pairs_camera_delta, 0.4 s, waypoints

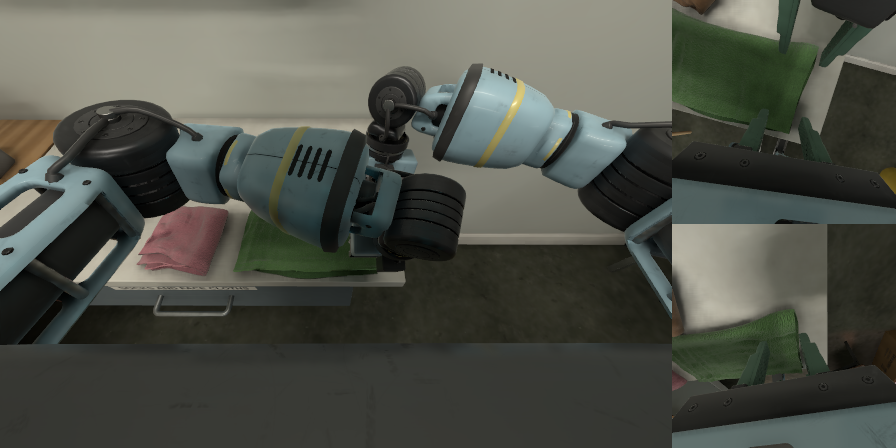R 68 -34 510, -10 72 69, 99 7 7, 42. L 65 46 458, -12 25 96, 99 2 12, 43. Base. Head 0 58. Camera 1249, 0 -53 -85

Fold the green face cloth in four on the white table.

R: position x=+10 y=+18 z=+29 | L: position x=+3 y=+20 z=+29 | base forward=+0 left=+0 turn_left=+0.0 | head pan=+0.0 tilt=-0.1
